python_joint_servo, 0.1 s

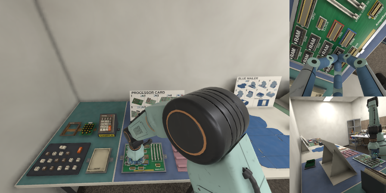R joints -32 27 111 -8 35 -141, 366 243 40, -1 0 -100, -100 1 1, 3, tips 0 -9 146, 7 4 147, -9 5 147. Torso joints 246. Base. Camera 63 207 690, 83 -3 -56, -4 -100 0
arm.servo_j([-0.555, 0.464, 1.940, -0.137, 0.616, -2.468])
arm.gripper.move(0.003)
arm.move_thumb(0.000, -0.009, 0.146)
arm.move_index(0.007, 0.004, 0.147)
arm.move_middle(-0.009, 0.005, 0.147)
torso.move(0.246)
base.move(0.000, 0.000, 0.000)

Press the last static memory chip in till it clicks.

arm.gripper.move(0.000)
arm.move_thumb(0.000, -0.004, 0.146)
arm.move_index(0.004, 0.002, 0.146)
arm.move_middle(-0.005, 0.002, 0.147)
